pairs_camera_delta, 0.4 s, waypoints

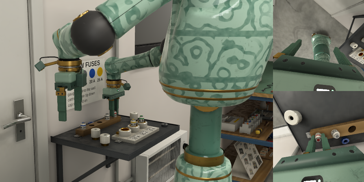R -102 98 1666, -1 98 21, -51 17 -85, 20. L -191 60 1073, -1 98 20, 20 -19 96, 110. Base. Camera 1369, 1 -98 -20

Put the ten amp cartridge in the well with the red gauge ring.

R: position x=+8 y=-46 z=-39 grip=-8 | L: position x=+0 y=+0 z=+0 rotation rx=+0.0 ry=+0.0 rz=+0.0 | base forward=+0 left=+0 turn_left=+0.0
